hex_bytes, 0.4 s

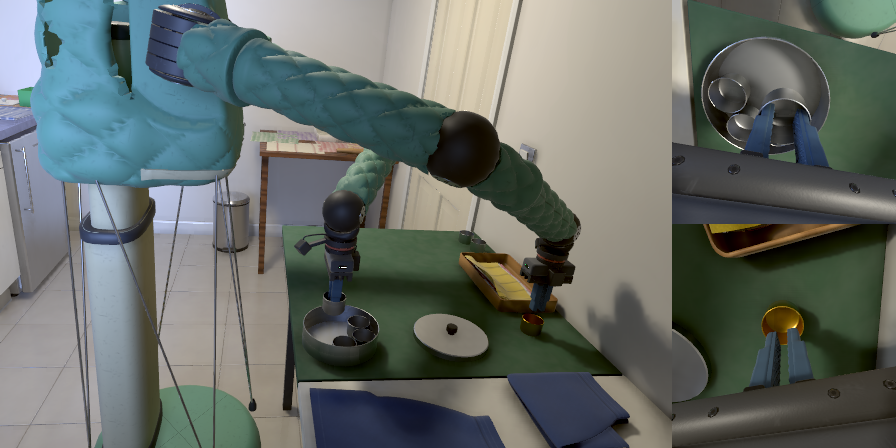R 553 570 1033, 0 100 0, 99 0 14, 10. L 47 542 937, 0 100 0, -13 0 99, 22. Base. Camera 646, 3 36 93, 100 -9 0

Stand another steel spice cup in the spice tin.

800800800800800800E8E94762F86B800800800BA7800800800
